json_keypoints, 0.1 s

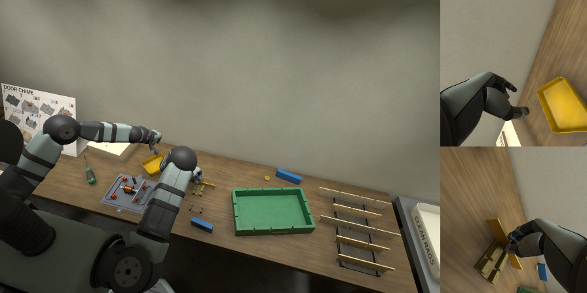R 570 -190 36, 1 -37 -93, 100 1 0, 0, tips 13 33 105, 21 46 106, 5 45 107, -8 34 55. L 637 53 149, 7 29 -96, -98 20 -1, 25, tips 12 -13 105, 13 -65 106, 5 -37 62, -8 -34 55. Base. Camera -40 -421 972, 67 15 -72, 26 -96 5
{"right": {"points": [569.0, -145.4, 147.6, 559.4, -189.7, 36.0, 579.9, -189.4, 36.0], "thumb": [12.7, 32.6, 105.3], "index": [20.7, 45.9, 105.7], "middle": [5.3, 45.3, 106.5], "ring": [-8.1, 33.9, 55.5]}, "left": {"points": [628.9, 18.6, 263.3, 614.7, 57.6, 148.5, 658.9, 48.6, 148.9], "thumb": [12.4, -13.1, 104.9], "index": [12.8, -64.9, 105.6], "middle": [5.2, -36.7, 62.3], "ring": [-8.2, -33.5, 55.3]}, "base": [0.0, 0.0, 0.000]}

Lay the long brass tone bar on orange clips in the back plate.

{"right": {"points": [569.0, -145.6, 147.3, 559.5, -189.9, 35.7, 579.5, -189.6, 35.7], "thumb": [13.7, 41.6, 102.3], "index": [19.7, 42.9, 104.7], "middle": [5.3, 40.4, 103.5], "ring": [-8.1, 33.9, 54.5]}, "left": {"points": [628.9, 18.6, 263.3, 614.9, 57.6, 148.4, 658.9, 48.6, 148.8], "thumb": [12.7, -12.9, 104.8], "index": [12.8, -65.0, 105.6], "middle": [5.1, -36.6, 62.4], "ring": [-8.2, -33.5, 55.4]}, "base": [-0.1, 0.1, 0.000]}
